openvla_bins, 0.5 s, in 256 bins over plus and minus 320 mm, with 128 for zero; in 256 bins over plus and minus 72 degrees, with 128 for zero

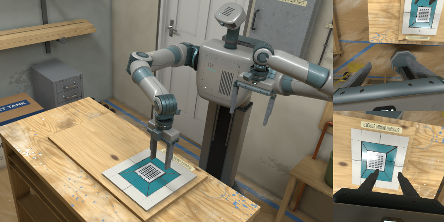R -25 199 1319, -8 86 50, 71 40 -58, 70. L 325 19 1314, -8 86 50, -83 -33 44, 128. Camera 974, 8 -86 -50

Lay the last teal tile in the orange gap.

132 119 129 128 128 128 140 128 128 128 128 128 128 255
